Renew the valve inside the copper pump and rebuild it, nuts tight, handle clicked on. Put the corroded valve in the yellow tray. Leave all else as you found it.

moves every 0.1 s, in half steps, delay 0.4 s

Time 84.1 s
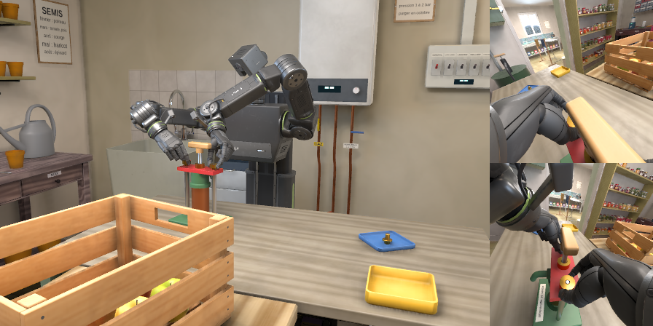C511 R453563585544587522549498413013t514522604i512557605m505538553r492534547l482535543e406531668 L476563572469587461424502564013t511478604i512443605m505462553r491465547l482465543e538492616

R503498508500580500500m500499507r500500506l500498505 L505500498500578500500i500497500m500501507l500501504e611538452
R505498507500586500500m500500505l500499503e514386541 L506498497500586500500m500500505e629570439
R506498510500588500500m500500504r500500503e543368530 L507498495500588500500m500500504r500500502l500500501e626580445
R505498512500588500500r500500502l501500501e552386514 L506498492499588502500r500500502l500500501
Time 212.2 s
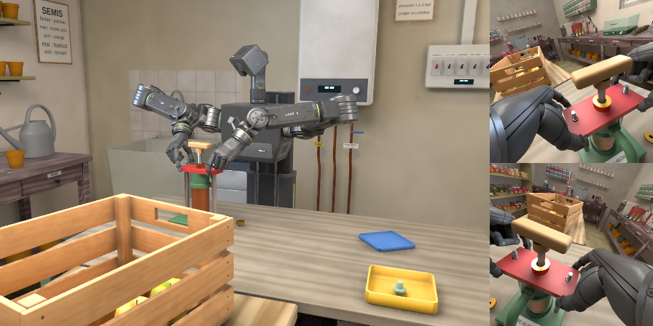C511 R453567587536590477445501416033t513511605i513574607m505538552r491536547l482535543e404517677 L477567571463590524554500584035t513494605i513431605m505462553r492465547l482465543e580522599

hold
R501500503t503521496i500481499 L500498504t501477497i502524496r500499500
Rt501506499i500494500 Lt500493500i500507500r500499500
Rt500499500i500501500 Lt500501500i500499500r500501500
R497498505t500499500i500501500 L504498502t500502500i500499500r500501500
R485498512t500498500i500501500 L517498493t501502500i501499500
R467500523t500498500i500502500 L535500485500498500500t500502500i500499500
R449510541498500499500t500497500i500503500 L560510477499494502500t500505500i500495500m500501502r500500501l500500501
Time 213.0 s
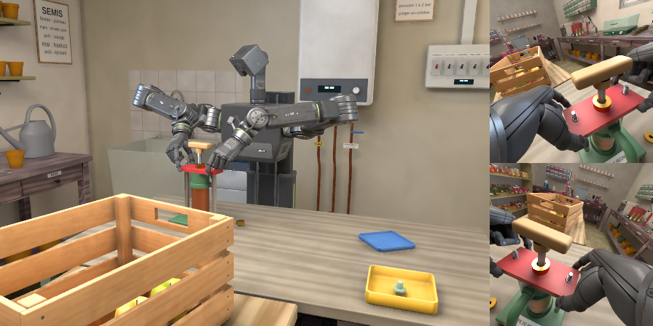C511 R453567587537590477446501416034t513510605i513576607m505538552r491536547l482535543e404517677 L477567571463590524555500584037t513495605i512429605m505462553r492464547l482465543e579522599

R439524556496500498500 L577526478501488503500t500505500i500492500m500501505r500501503l500501503
R456554565495500497500t500495500i500503500m500499504r500499503l500499503e457538563 L579556496500478504500t500503500m500502506
R481584567493502496500t500493500i500503500m500499505e466548548 L568584520501470507500i500498500m500501506r500501505l501501504
R500606561494502494500i500502499r500498506 L556602536501466507500t500499500m500500505l500500503
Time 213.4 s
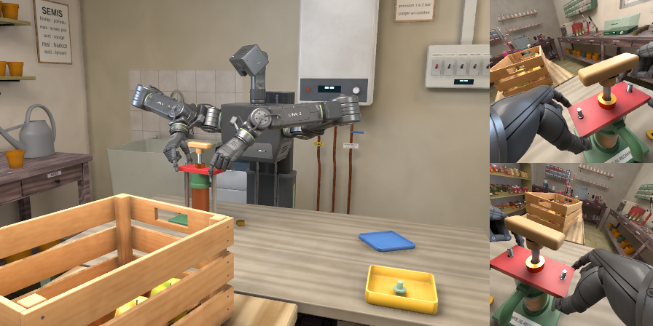C511 R449568590537590477445500416039t513507605i513579607m505538552r491536547l482535543e401518681 L482568569463590524554500584041t513498605i513426605m505462553r492465547l482465543e584524600

R505614555494502494500i500501499m500500505l501498503 L548610537501466507500r500500503
R504614543t500499500i500499500m500500505r500500503l501499503 L536612530502474505500r500500503
R504608531497500496500i500498500r500500502 L525608522500482504500m500500501l501501502e509556500
R504590518i500497500r500500502 L513590514501490503500e496542495
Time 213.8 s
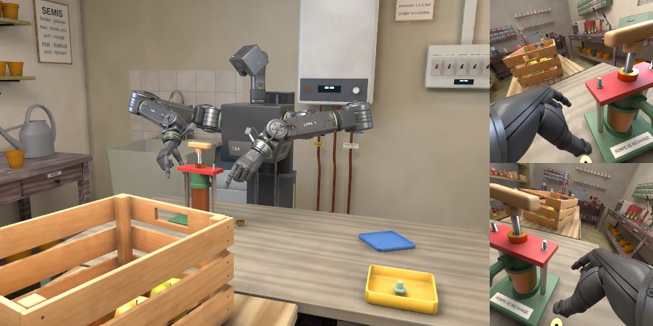C511 R443578599538589473445498417045t512502605i513581606m505537556r491535550l482534546e395523690 L493578569457589519542501591046t513501605i513421605m505464559r492466552l482467547e593528603

R502566510m500500501l500500501e499540493 L507566508e491526495
R502536505l500500501e502520492 L503538504e491518495
R501514503e500504496 Le496510495
hold
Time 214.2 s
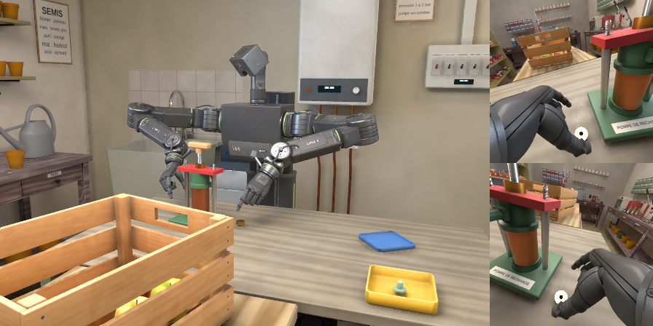C511 R444599606540587471444498417046t512500605i513580606m505537562r491534554l482533549e392539693 L499599574452587512527502596045t513500605i513421605m505463562r492467555l482467550e598540604

hold
hold
hold
hold
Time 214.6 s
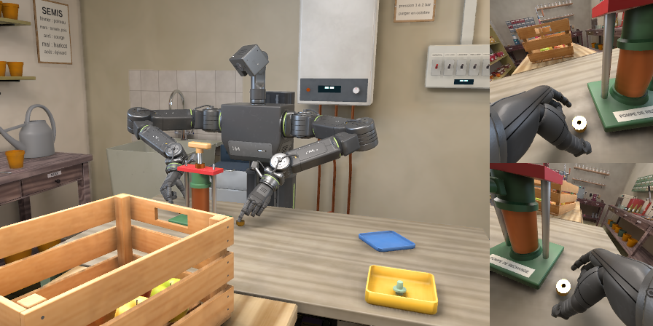C511 R444604607540587471444498417045t512500605i513578606m505537562r491534555l482533550e392541692 L499604574452587512527502596045t513500605i513421605m505464562r492467555l483467550e598543604

hold
R502498501 L499498502
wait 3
R503510499t500504500i499496500 L497508501t500496500i500504500
R505520496 L494518499
R506526494500502500500i500496500 L489526499t500496500i500504500
R506526494t500503500i500497500 L489526499t500496500i500504500
R505516496t500503500i500497500 L493518501t500496500i500504500
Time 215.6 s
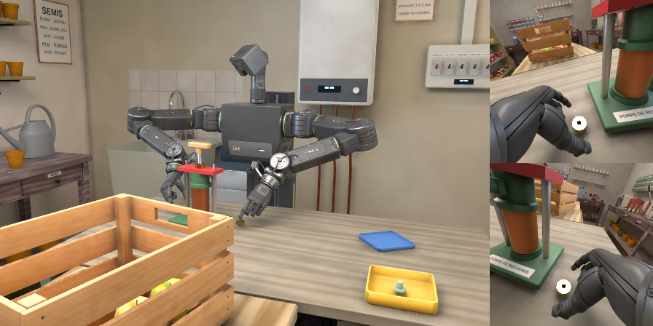C511 R444604606540587471444498417045t512500605i513578606m505537562r491534555l482533550e392541692 L499604574452587512527502596045t513500605i513421605m505464562r492467555l483467550e598543604

R503508499t500503500i500496500 Li500504500
Rt500503500 Lt500497500i500504500
Rt500503500i500496500 Lt500497500i500504500
Rt500503500i500496500 Lt500497500i500505500
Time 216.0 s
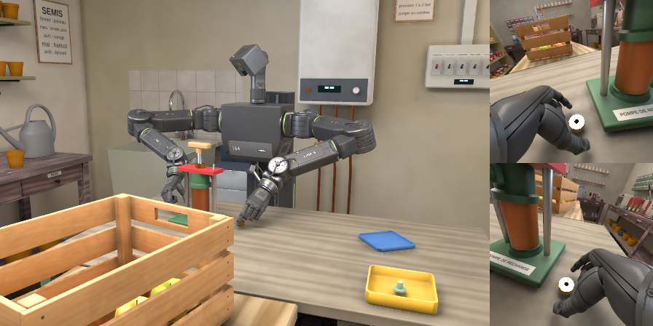C511 R445608605540587471444498417039t513503605i512574606m505537562r491534555l482533550e393544690 L498608573452587512527501596039t513496605i513426605m505464562r492467555l483467550e596545603

Rt500503500i500496500 L502498501500502500500t500496500i500505500
Rt500503500i500495500 Lt500496500i500505500
Rt500504500i500495500 Lt500496500i500505500
Rt500504500i500494500 Lt500496500i500505500
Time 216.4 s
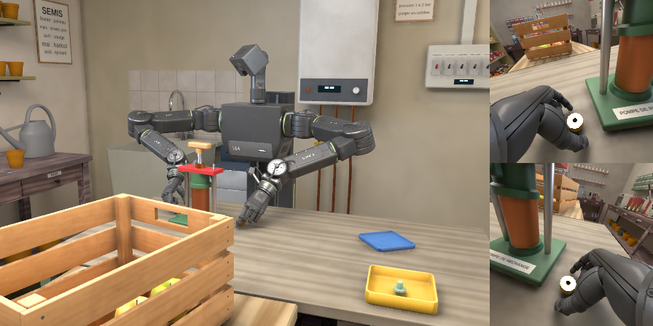C511 R445609605540587471444498417033t512507605i512569606m505537562r491534555l482533550e393545689 L497609573452587512527502596032t513492605i513432605m505464562r492467555l483467550e595546602

Rt500504500i500494500 Lt500496500i500505500
Rt500504500i500494500 Lt500496500i500506500
Rt500504500i500493500 Lt500496500i500506500
Rt500505500i500494500 Lt500495500i500506500
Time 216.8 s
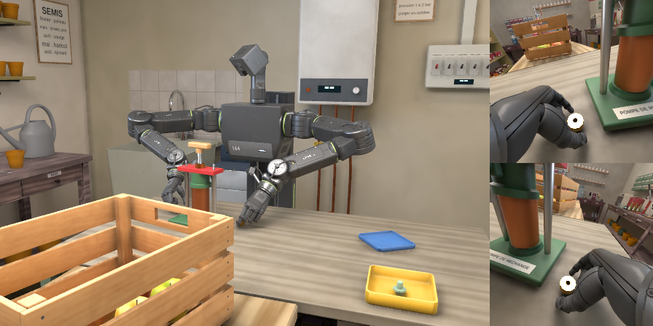C511 R445609605540587471444498417028t512510605i512564606m505537562r491534555l482533550e393545689 L497609573452587513528502596025t513488605i513437606m505464562r492467555l483467550e595545602

Rt500505500i500493500 Lt500495500i500506500
Rt500505500i501493500 Lt499495500i500506500
Rt500505500i501493500 Lt500499500i500502500
Rt500505499i501495498 Lt500494499i501507498
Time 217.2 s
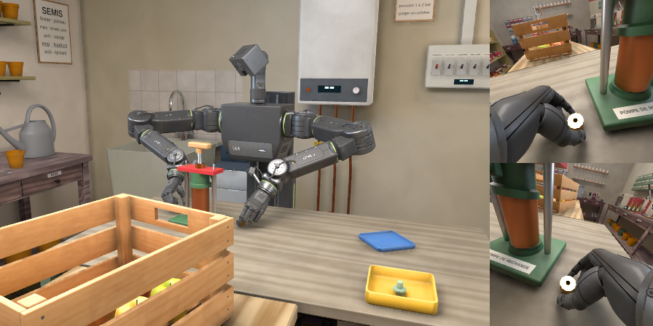C511 R445609605540587471444498417019t513515605i513557606m505537562r491534555l482533550e393545689 L497609573452587513528502596018t513484605i513443606m505464562r492467555l483467550e595545602

Rt501510497i502491496m500500498r500500498l500500499 Lt501489497i502511496m500500497r500500498l500500498
Rt501515496i502486494m500500497l501500498 Lt501485496i502514495
Rt501515496r500500497 Lr500500497
Rm500500497l501501498 Lt501484496i502514495m500500497l501500498
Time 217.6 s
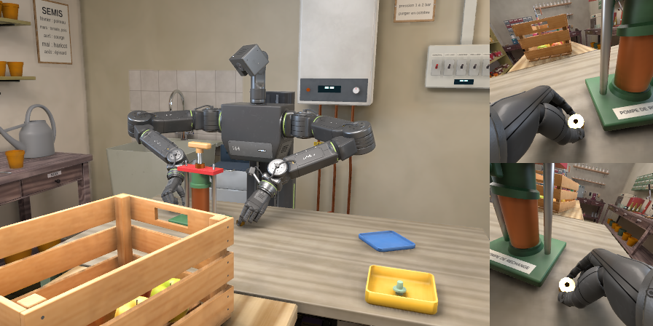C511 R445609605540587471444498417013t513518605i513552607m505537562r491534555l482533550e393545689 L497609573452587513528502596013t513481605i513447606m505464562r492467555l483467550e595545602

Rr500500498l501500498 Lr500500498
Rm500500497r500500498 Lm500500497r500500498l501500498
Rr500500498l500500498
Lt502485496m500500497r499500498l500500498
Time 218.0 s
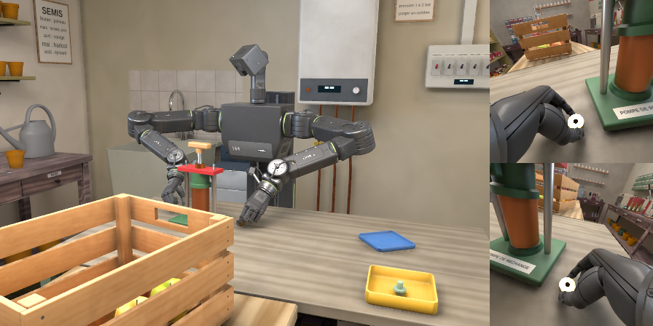C511 R445609605540587471444498417012t513519604i513551605m505537559r492534553l482533548e393545689 L497609573452587513528501596011t513480604i513448605m505463559r492467553l482467548e595545602

Rm500500498r500500498l500500498
Lm500500498r500500498l500500498
R501496503 L499496502
R500480500m500500498r500501498l500501499 L499480502m500499498r500499498l500499499
R500458500498498499500 L499458502498496499500e501478498
R498428495500490500500e497446510 L496426498500488500500e500466500
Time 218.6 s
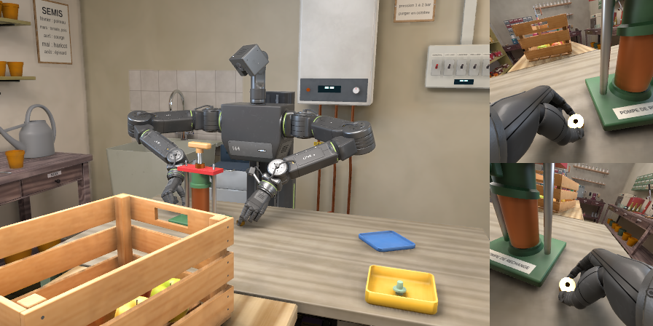C511 R445609605540587471444498417012t513520604i513551605m506537556r492534550l482533545e393545689 L497609573452587513528502596011t513480604i513448605m505463555r492467550l483467545e595545602

R496406491500482500500e500430513 L492402494500480500500e499454497
R493388483500474500500e503414515 L489384492500474500500e488448496
R491380479500470500500 L486376488500468500500e480444494
R490376477500468500500 L485372490500466500500e470442493
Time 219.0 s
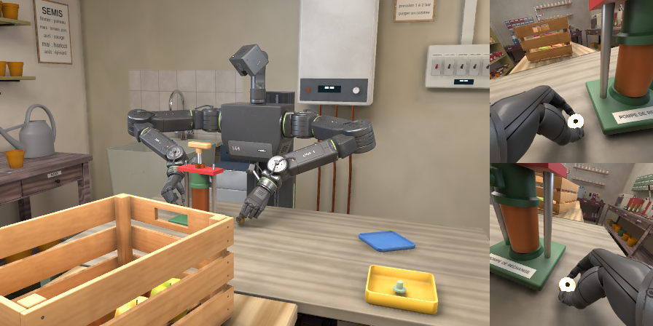C511 R445603604541587471445498417012t513520604i513551605m506537553r492534548l482534543e392541690 L497603573452587511525502597012t513480604i513448605m505462553r492466548l482466544e596542602

R492374477501466498500 L484372487502464501500e465440493
R492374476501466498500 L483374489502464501500e458438494
R496376473500466500500 L479378489502462501500e451434494
R510394464500462500500 L465398497500460500500e429426494
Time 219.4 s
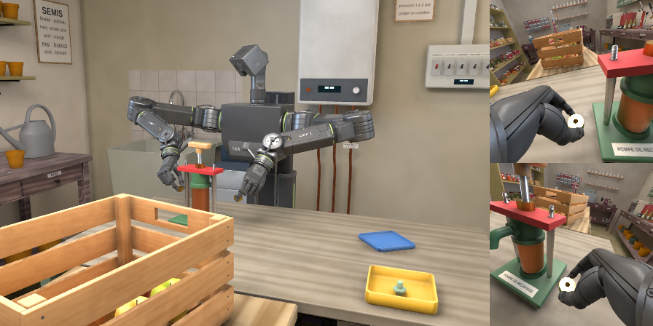C511 R444586602544587478458498409012t513520604i513551605m506537553r492534548l482534543e393530693 L495585571450587504510501599012t513480604i513448605m505462552r492466548l482466544e594536602

R526418455500460500500 L450424505498458499500e406414498
R542452445498458499500 L435458516498458499500e387412504
R550478443498460499500 L433482519496460498500e379418511
R546496452496468498500 L442498519496468498500e396440513
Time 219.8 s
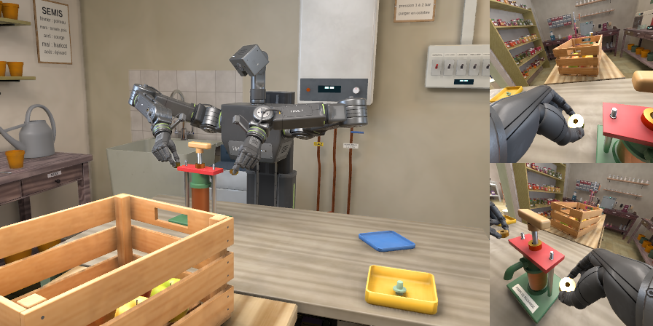C511 R443565597548587487476499403012t513520604i513551605m506537553r492534548l482534543e396517694 L492564568450586494488500599012t513480604i513448605m505462552r492466548l482466544e588525601

R537504465498478499500 L460502515498478499500e421460513
R521506482498488499500 L478504511498488499500
hold
R504500500
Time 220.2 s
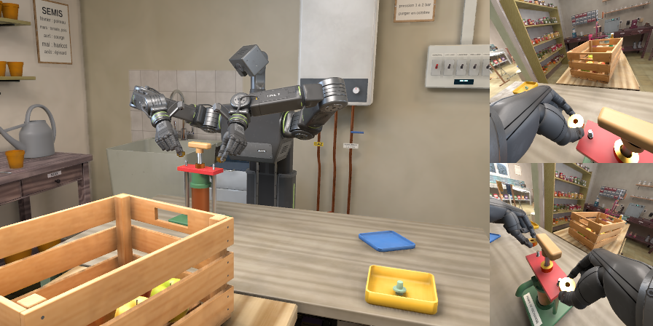C511 R449556588550587499501499400012t513520604i513551605m506537553r492534548l482534543e400519684 L481557570454587481464501593012t513480604i513448605m505462552r492466548l482466544e571510602

hold
hold
hold
hold
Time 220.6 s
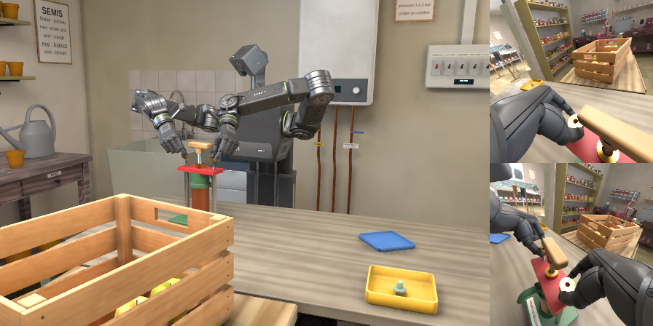C511 R453557584550587503508498400012t513520604i513551605m506537553r492534548l482534543e402522677 L477557571456587477457503590012t513480604i513448605m505462552r492466548l482466544e560505603

R503500504 L502500501
hold
hold
Rt502515497m500501499r500501499l500501499 L504498502
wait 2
R503500504500494500500 L501500503502494501500e489496503
R504504502500488500500 L501504503500486500500e478488507
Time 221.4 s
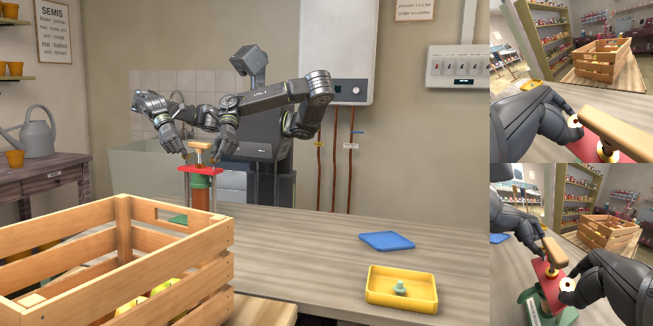C511 R453558584550586502508498400012t513520604i513551605m506537553r492534548l482534543e402522677 L477558571456587477457503590012t513480604i513448605m505462552r492466548l482466544e560505603

R504508502498478499500 L500508504500476500500e463478514
R503510499498470499500 L500510504500470500500e451472519
R503512499500462500500 L501512507500464500500e440466527
R504512500500460500500 L502512505500460500500e432462534
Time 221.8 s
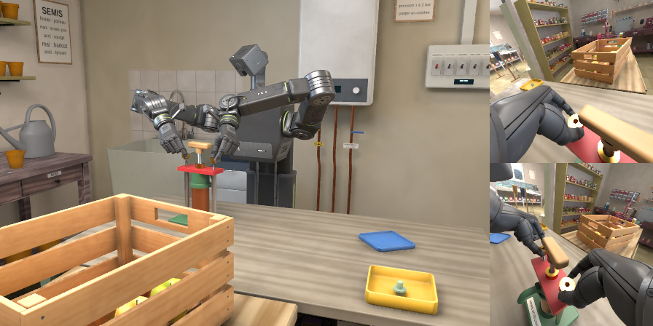C511 R453558584550587503509498400012t513520605i513551605m506538552r492535547l482535542e402522677 L477558571456587477457502590012t513480604i513448605m505462552r492466548l482466544e560505603

R504512500500460500500 L503512504500460500500e429466537
R506512501500464500500 L501510503498462499500e434472535
R504508500500470500500 L501508503498470499500e445482527
R504506500500478500500 L501506503500478500500e460490520
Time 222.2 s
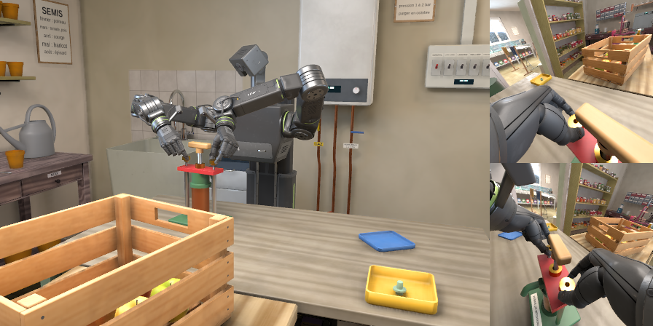C511 R453559584549586510525498403012t513520605i513551605m506538552r492535547l482535542e403527673 L477559571460587470443502582012t513480604i513448605m505462552r492466548l482466544e553500607

hold
R504502502 L504500502500494500500
hold
hold
